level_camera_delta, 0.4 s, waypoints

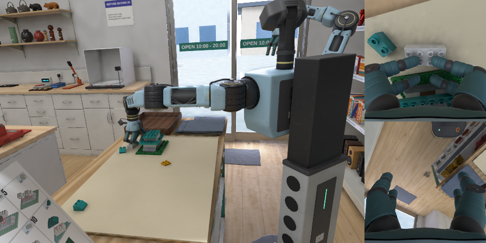R 511 92 1365, 0 100 0, -89 0 -46, 112, tips 19 -66 131, 19 66 131, -19 66 131, -19 -66 131. L -263 492 1166, 0 100 0, 39 0 92, 16, tips 19 16 109, 19 -16 109, -19 -16 109, -19 16 109. Base. Camera 518, -2 31 95, 100 6 0

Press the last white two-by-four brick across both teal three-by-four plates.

R500500500500500500500 L500502500500500500491t500495500i500505500m500505500r500495500 B500500500
